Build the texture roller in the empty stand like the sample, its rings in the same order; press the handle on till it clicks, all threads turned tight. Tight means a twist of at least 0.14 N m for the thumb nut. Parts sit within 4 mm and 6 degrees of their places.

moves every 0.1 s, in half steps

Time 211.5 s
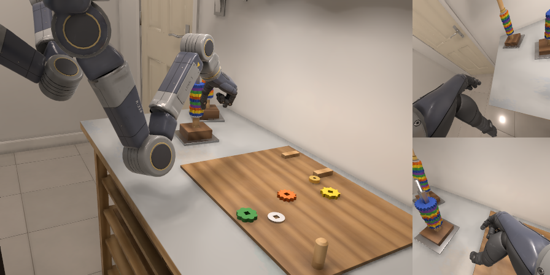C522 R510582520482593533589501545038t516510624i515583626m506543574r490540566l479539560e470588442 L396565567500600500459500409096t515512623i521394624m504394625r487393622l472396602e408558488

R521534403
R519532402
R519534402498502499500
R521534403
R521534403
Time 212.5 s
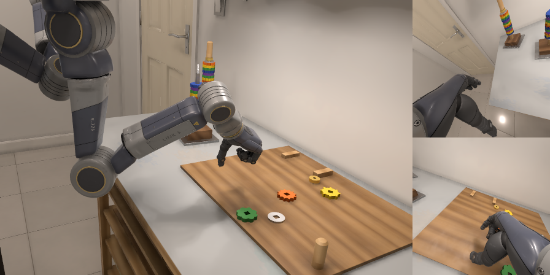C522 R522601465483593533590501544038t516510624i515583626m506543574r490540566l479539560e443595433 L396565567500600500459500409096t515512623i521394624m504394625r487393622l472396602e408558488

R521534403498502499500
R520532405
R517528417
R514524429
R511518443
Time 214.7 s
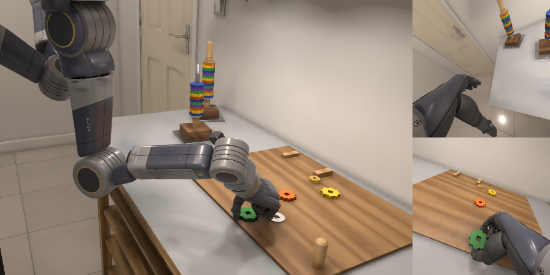C522 R529619437485593532591500542030t516516624i515579626m506543574r490540566l479539560e446594432 L396565567500600500459500409096t515512623i521394624m504394625r487393622l472396602e408558488

Rt500510498i501487498m501500497r500500497l501500497
Rt500514498i501484497m500500497l501500497
R496492500t500510499i501490499m500500497r500500497l501500497
R497472501t500512498i501488498m500500497r500500497
R498446508t501514498i501486498m500500497l500500498
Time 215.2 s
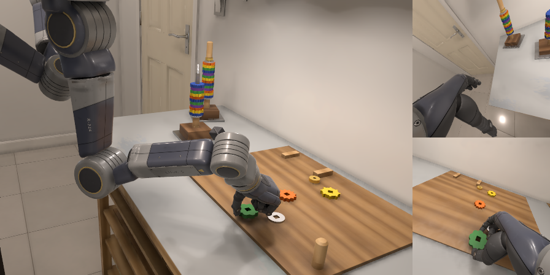C522 R529615437484593532591501542027t515517624i515576625m506543569r491540561l479539555e447594432 L396565567500600500459500409096t515512623i521394624m504394625r487393622l472396602e408558488

R492424521t501515498i501485498m500500497r499500497l500500498
R484420542
R480428565m500500497r500501498l500501498
R476440579
R475450585
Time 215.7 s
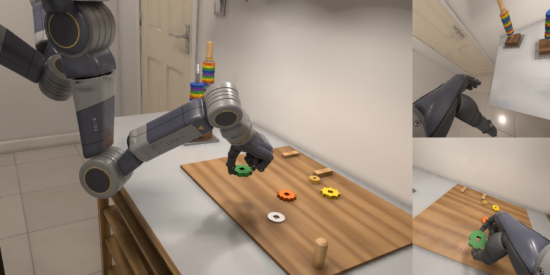C522 R524596453484594532591501542027t515517624i515575626m506543565r491541558l479540552e449594432 L396565567500600500459500409096t515512623i521394624m504394625r487393622l472396602e408558488

R474454587503502499500i502485497m500501498r499501498l500501499
R474454587
R474452590
R474452590m500501499r500502499l500501499
R474454587e541492501
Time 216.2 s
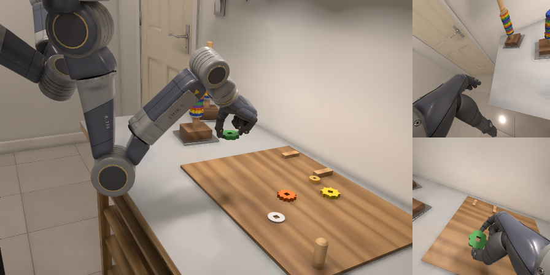C522 R518585476485593532591500541028t515517624i515575625m506545563r490542556l478541551e453594433 L396565567500600500459500409096t515512623i521394624m504394625r487393622l472396602e408558488

R474454587
R474454587
R473452589
R474452590502502501500
R475454588
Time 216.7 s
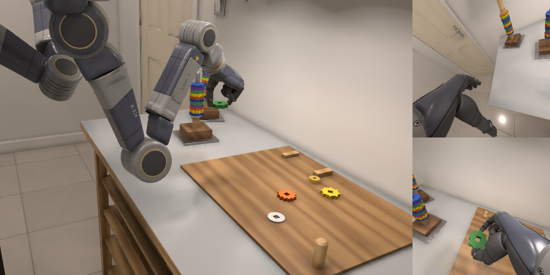C522 R511571503485593533592501540028t515517624i515575625m506545562r490543556l478542551e469589439 L396565567500600500459500409096t515512623i521394624m504394625r487393622l472396602e408558488

R474454587
R474454587
R474454587
R473452589500502500500e544450566
R473454589
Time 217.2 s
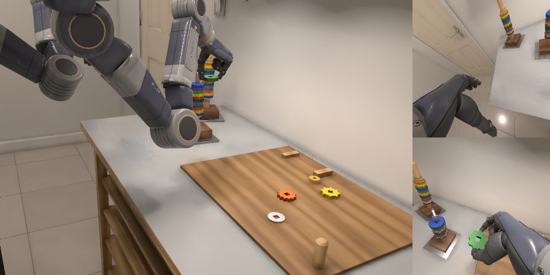C522 R505558528485593533592501539028t515517624i515575625m506545562r490543556l478542551e484577456 L396565567500600500459500409096t515512623i521394624m504394625r487393622l472396602e408558488

R473460589
R472468590
R472476593
R474486587
R476494574
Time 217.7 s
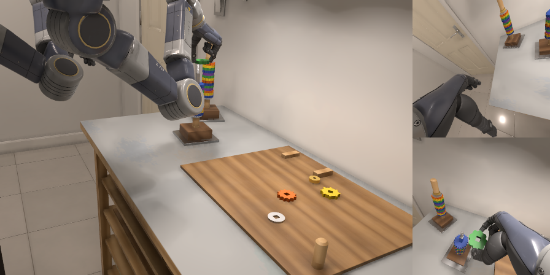C522 R498552554485593532592501539028t515517624i515575625m506545562r490543556l478542551e485564475 L396565567500600500459500409096t515512623i521394624m504394625r487393622l472396602e408558488

R481498559
R485500545
R489502531501502498500
R494502517e500492507
R495500509
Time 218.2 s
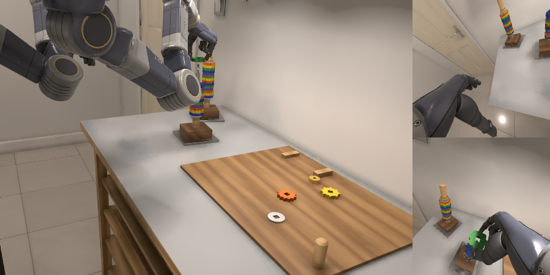C522 R495552564486593533592501539028t515517624i515575625m506545562r490543556l478542551e483560481 L396565567500600500459500409096t515512623i521394624m504394625r487393622l472396602e408558488

hold
hold
hold
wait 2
R498512496502502501500
R498528496503504499500
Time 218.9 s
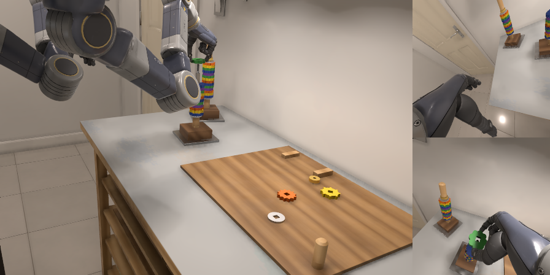C522 R495555563486593534593501537028t515517624i515575625m506545562r490543556l478542551e483561480 L396565567500600500459500409096t515512623i521394624m504394625r487393622l472396602e408558488

R498538496501502498500
R498544496
R498544499
R498540499t502515497i501486497
R498536499
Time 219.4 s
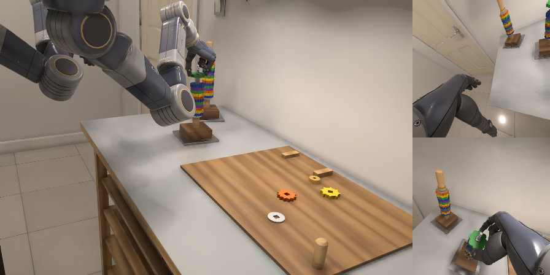C522 R495567563487593534593500537028t516517624i515575625m506545562r490543556l478542551e480569475 L396565567500600500459500409096t515512623i521394624m504394625r487393622l472396602e408558488

R498530499t502512498i501489498
R498520499t500504500i501496500
R497512498t499499500i500501500
Rt499498500i500502500
R498500499t499497500i500503500
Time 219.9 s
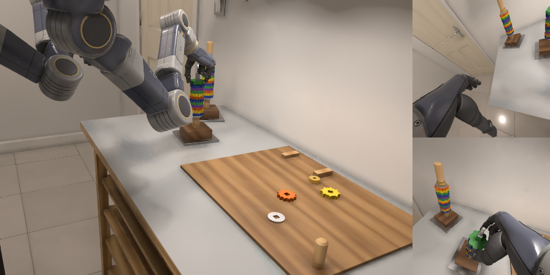C522 R495571563487593534593500537031t515516624i515577625m506545562r490543556l478542551e479572473 L396565567500600500459500409096t515512623i521394624m504394625r487393622l472396602e408558488

Rt500496500i501503500
Ri500504500m500499505r500498504l500498504
Rt500498500m500498507r500499504l500499503
Rm500498507r500498507l501498506
Rm500500506l501500503
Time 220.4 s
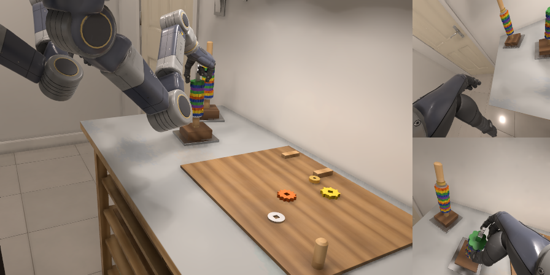C522 R495571563487593534593500537036t515512624i515582625m506543569r490541561l478540555e479571473 L396565567500600500459500409096t515512623i521394624m504394625r487393622l472396602e408558488

Rm500500505r500500503l500500503
R499498495t500498500i500502500r500500502l500500502
R506494478r500500502
R517492456e513508475
R528492433500502500500r500500501l501500501
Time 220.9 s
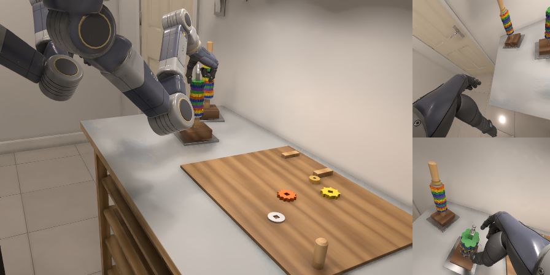C522 R498570557487593534593500537038t515510624i515584625m506543574r490540565l478540558e480573470 L396565567500600500459500409096t515512623i521394624m504394625r487393622l472396602e408558488

R540498417500504500500
R555510416500508500500
R564522420500512500500
R569530424498516499500
R569534427498518499500
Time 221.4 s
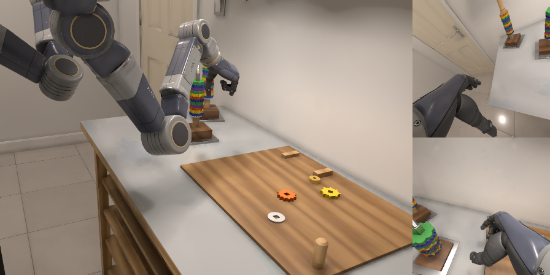C522 R513575536490593535596500528039t515510624i515584625m506543574r490541566l479540559e479581455 L396565567500600500459500409096t515512623i521394624m504394625r487393622l472396602e408558488

R570536430500518500500e488520453
R571536428500518500500e489516456
R569536427500516500500
R569536427500516500500
R570536430498518499500
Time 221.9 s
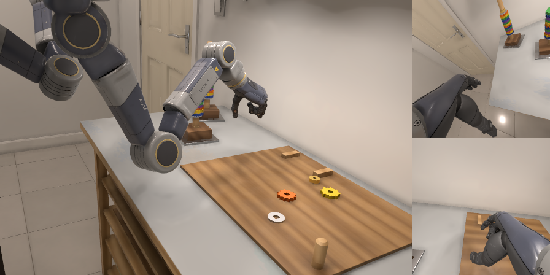C522 R534585517495593536599500512039t515510624i515584625m506543574r490541566l479540559e474586444 L396565567500600500459500409096t515512623i521394624m504394625r487393622l472396602e408558488

R570534430498518499500
R571534428500518500500
R571536428500518500500
R570534430501518498500e503500479
R570534430501518498500
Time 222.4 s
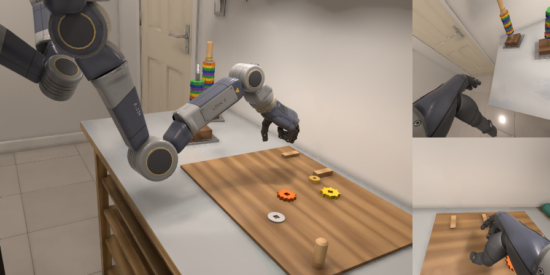C522 R557597495502593537600501493039t515510624i515584625m506543574r490541566l479540559e473587438 L396565567500600500459500409096t515512623i521394624m504394625r487393622l472396602e408558488

R569534427498518499500
R568534429498516499500
R570534430501516498500
R569532432501518498500
R560528438498516499500
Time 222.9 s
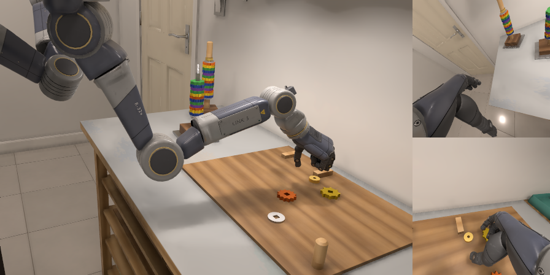C522 R577607476508593536597501477039t515510624i515584625m506543574r490541566l479540559e477585435 L396565567500600500459500409096t515512623i521394624m504394625r487393622l472396602e408558488

R550524448498514499500
R538520460501510498500
R528512468501508498500e515490490
R518508478
R510502487500504500500
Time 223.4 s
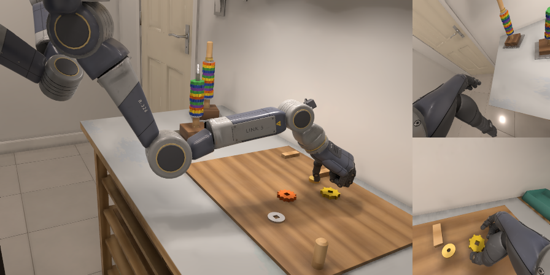C522 R586612466510593535595501470039t515510624i515584625m506543574r490541566l479540559e481582433 L396565567500600500459500409096t515512623i521394624m504394625r487393622l472396602e408558488

hold
R498498499
hold
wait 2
R497512498498500499500
R497524498t500501500i500499500
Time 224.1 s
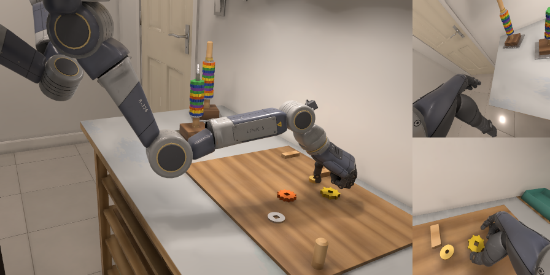C522 R586613466511593534595500469039t515510624i515584625m506543574r490541566l479540559e481582433 L396565567500600500459500409096t515512623i521394624m504394625r487393622l472396602e408558488

R497528498t500505500i500495500m500500499
R498526499t500503500i500497500m500501500
R498516499t500504500i500495500
R498508499t500504500i500496500m500500501
hold
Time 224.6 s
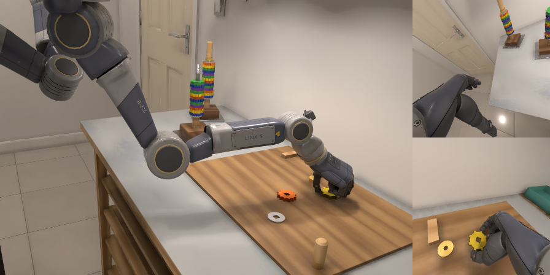C522 R586619466511593534595500469033t515513624i515578625m506544574r490541566l479540559e480583434 L396565567500600500459500409096t515512623i521394624m504394625r487393622l472396602e408558488

Rt499500500i500499500
R498502499t499505499i500495499m500500499
Rt500510499i501489499m500500497r500500497l500500498
Rt500516498i501485497
Ri501488498m500500497r500500497l500500497
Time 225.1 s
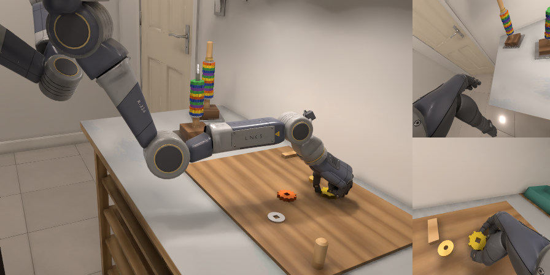C522 R586619466511593534595500469029t515514624i515573625m506543572r490541563l479540557e480583434 L396565567500600500459500409096t515512623i521394624m504394625r487393622l472396602e408558488

R498498499t500518498i501488498m500500497r500500497
R498480499m500500497l501501498
R497458501i502487498m500500497r500500497l501501498
R487432511499498497500t501515498i502485497m500500497l500501498
R474416524501494498500m500500497r500501497l500500498
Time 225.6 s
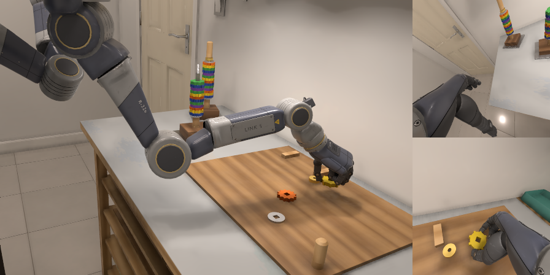C522 R584608468511593534595499470028t515516625i515574626m506544567r490540559l479541554e481583434 L396565567500600500459500409096t515512623i521394624m504394625r487393622l472396602e408558488

R459422541500490500500
R446436556500488500500m500500497r500501498l500501498e499500506
R438448565500486500500e494504506
R435452566500484500500
R434454568501484503500t502515498m500501499r499501499
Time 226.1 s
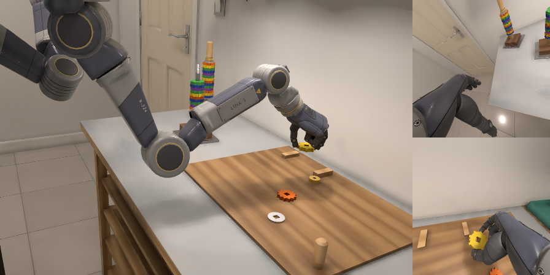C522 R569592484507593535598499483028t515516625i515574626m506544563r490542557l478542552e480583436 L396565567500600500459500409096t515512623i521394624m504394625r487393622l472396602e408558488

R434454568501486503500
R436452569500486500500
R436452569500484500500
R434454568500484500500
R434454568500484500500e515486521
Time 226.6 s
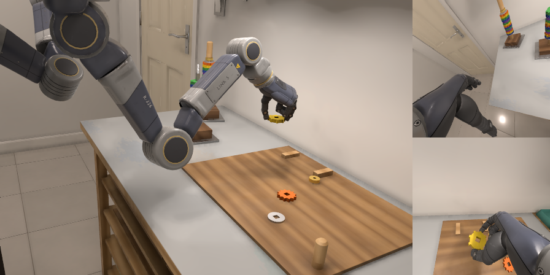C522 R551580504502593536600499497028t515516625i515574625m506545563r490542556l478542551e480583442 L396565567500600500459500409096t515512623i521394624m504394625r487393622l472396602e408558488

R437452567500486500500
R435452566502486501500
R434454568502484501500
R434454568500484500500
R434454568500486500500
